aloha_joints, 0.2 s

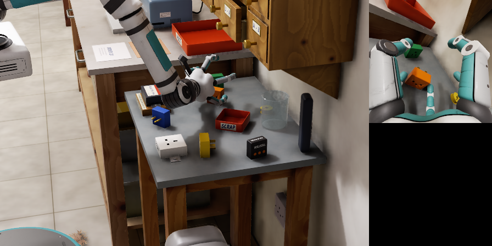R joints 31 68 86 106 72 -47, 735 -137 89, 79 59 -17, 53 -79 -31, 119, tips 0 -68 147, 64 -21 147, 40 55 147, -40 54 147, -64 -21 147. Torso joints 723. Base. Camera -78 -1810 872, 35 82 -45, 92 -40 -3
[0.541, 1.192, 1.494, 1.846, 1.253, -0.813, 0.75, 0.000, -0.068, 0.147, 0.064, -0.021, 0.147, 0.040, 0.055, 0.147, -0.040, 0.054, 0.147, -0.064, -0.021, 0.147, 0.723, 0.000, 0.000, 0.000]

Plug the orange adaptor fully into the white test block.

[0.529, 1.221, 1.467, 1.860, 1.248, -0.817, 0.69, 0.000, -0.062, 0.147, 0.060, -0.020, 0.147, 0.037, 0.051, 0.147, -0.037, 0.051, 0.147, -0.060, -0.020, 0.147, 0.723, 0.000, 0.000, 0.000]
